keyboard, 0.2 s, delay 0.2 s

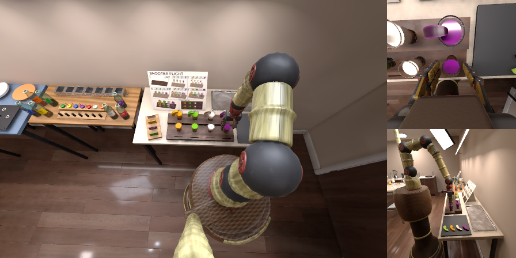R 239 932 470, 0 100 0, 100 0 -3, 64. Camera 1034, 0 90 44, 100 0 0

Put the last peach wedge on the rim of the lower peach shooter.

> d24 r7 s3 e10 j5 z22
